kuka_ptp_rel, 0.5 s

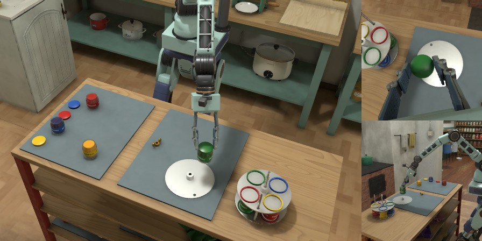R joints -34 42 -8 88 15 21 -12, 639 334 979, 43 24 -87, 48 -88 0, 53. Torso joints 398. Base. Camera 1587 621 1999, -68 -28 -68, -40 91 3

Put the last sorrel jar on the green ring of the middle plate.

PTP_REL {A1 -9.64, A2 9.74, A3 -3.42, A4 -18.45, A5 0.08, A6 8.98, A7 4.08}
GRIP(39.9)
